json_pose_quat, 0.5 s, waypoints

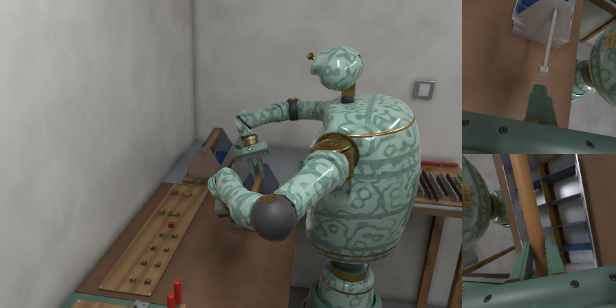R 361 -108 122, -37 23 -90, 93 16 -34, 20. L 305 215 121, -7 -57 -82, -96 -17 20, 0. Base. Camera -59 1295 786, 33 -87 -37, -93 -36 1
{"right": {"position": [0.361, -0.108, 0.122], "rotation": [0.220, -0.648, -0.728, 0.040], "gripper": 0.020}, "left": {"position": [0.305, 0.215, 0.121], "rotation": [0.259, 0.749, -0.590, 0.156], "gripper": 0.000}, "base": [0.000, 0.000, 0.000]}

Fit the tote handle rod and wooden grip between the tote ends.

{"right": {"rotation": [0.216, -0.649, -0.729, 0.037], "gripper": 0.000}, "left": {"position": [0.313, 0.163, 0.118], "rotation": [0.322, 0.726, -0.560, 0.235]}}
